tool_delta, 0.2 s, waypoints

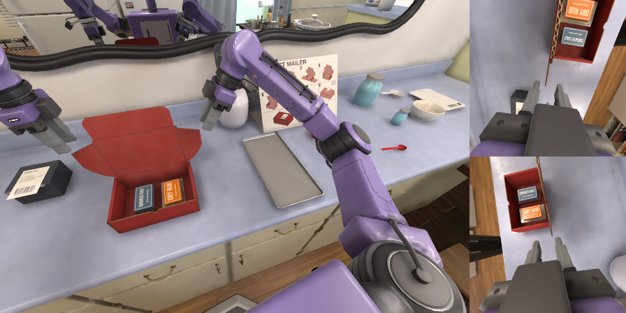R -83 321 446, -47 87 -15, -30 0 95, 30. L -433 311 343, 6 100 4, 26 2 -97, 32. Base. Camera 553, 0 72 69, 100 0 0

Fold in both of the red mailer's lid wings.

R500500500500500500500 L500500500 B500500500
